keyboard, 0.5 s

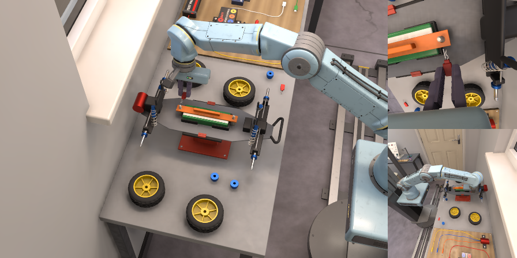R -53 1142 897, -7 96 -28, -97 0 24, 13. Base. Camera 1301, -1 83 55, 100 2 0

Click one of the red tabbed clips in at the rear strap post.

> s2 x13
